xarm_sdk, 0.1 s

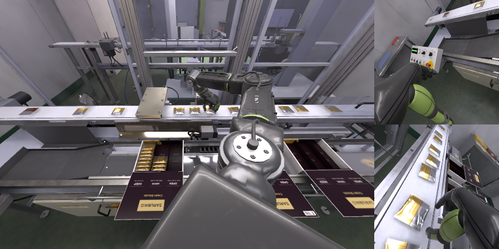R 282 -639 167, -1 -1 -100, -91 -40 1, 30, tips 15 16 124, 15 78 125, 6 44 74, -10 41 66, -21 39 60. L 450 252 360, 0 0 -100, -100 0 0, 96, tips 15 12 123, 21 -106 124, 4 -106 125, -13 -107 122, -28 -104 102. Base. Head -56 45. Camera 67 -69 636, 40 -58 -71, -83 -56 0
right.set_servo_cartesian([282.3, -639.1, 166.7, 179.3, -0.3, -66.2])
right.set_gripper_position(262)
right.move_thumb(15.1, 16.0, 124.3)
right.move_index(15.4, 77.5, 125.1)
right.move_middle(6.2, 43.7, 74.3)
right.move_ring(-9.7, 40.5, 65.9)
right.move_little(-21.4, 38.5, 59.6)
left.set_servo_cartesian([449.7, 252.4, 359.9, 179.9, 0.0, -90.0])
left.set_gripper_position(850)
left.move_thumb(15.1, 12.0, 123.1)
left.move_index(21.1, -105.7, 124.2)
left.move_middle(4.0, -106.2, 125.3)
left.move_ring(-12.5, -106.9, 121.5)
left.move_little(-28.1, -104.4, 102.2)
base.move(0.0, 0.0, 0.0)
head.move(-55.9, 45.0)

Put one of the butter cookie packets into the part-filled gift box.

right.set_servo_cartesian([286.4, -635.6, 166.2, 179.3, -0.2, -64.7])
right.set_gripper_position(260)
right.move_thumb(15.2, 16.4, 124.3)
right.move_index(15.4, 77.7, 125.1)
right.move_middle(5.9, 43.7, 74.6)
right.move_ring(-10.2, 39.8, 65.6)
right.move_little(-21.1, 38.7, 59.0)
left.set_servo_cartesian([449.9, 252.5, 359.8, 179.9, -0.1, -90.0])
head.move(-55.8, 45.0)
